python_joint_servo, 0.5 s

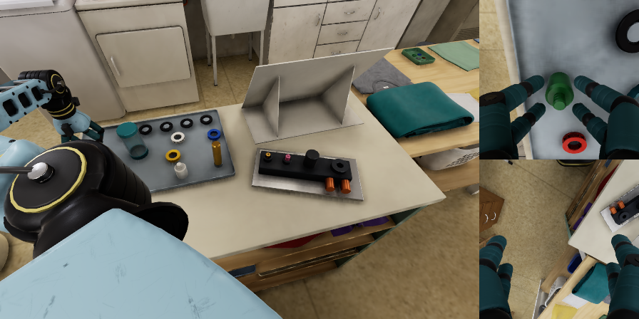R joints 138 6 -139 34 -33 111 107, 541 -178 488, 0 0 -100, 0 100 0, 112, tips 19 -66 131, 19 66 131, -19 66 131, -19 -66 131. L joints 98 123 -114 70 -88 72 -83, 99 729 49, 0 0 -100, 86 -50 0, 32, tips 18 24 131, 19 -24 131, -19 -24 131, -19 24 131. Torso joints 784. Base. Head 46 52. Camera 104 57 597, 43 44 -79, 72 -69 0
right.servo_j([2.401, 0.113, -2.419, 0.600, -0.573, 1.929, 1.873])
right.gripper.move(0.112)
right.move_thumb(0.019, -0.066, 0.131)
right.move_index(0.019, 0.066, 0.131)
right.move_middle(-0.019, 0.066, 0.131)
right.move_ring(-0.019, -0.066, 0.131)
left.servo_j([1.718, 2.152, -1.990, 1.217, -1.543, 1.264, -1.450])
left.gripper.move(0.032)
left.move_thumb(0.018, 0.024, 0.131)
left.move_index(0.019, -0.024, 0.131)
left.move_middle(-0.019, -0.024, 0.131)
left.move_ring(-0.019, 0.024, 0.131)
torso.move(0.784)
base.move(0.000, 0.000, 0.000)
head.move(0.806, 0.907)

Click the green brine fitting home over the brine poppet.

left.servo_j([1.730, 2.146, -2.027, 1.205, -1.536, 1.235, -1.453])
left.gripper.move(0.011)
left.move_thumb(0.018, 0.012, 0.131)
left.move_index(0.019, -0.014, 0.131)
left.move_middle(-0.019, -0.014, 0.131)
left.move_ring(-0.019, 0.015, 0.131)
head.move(0.804, 0.907)
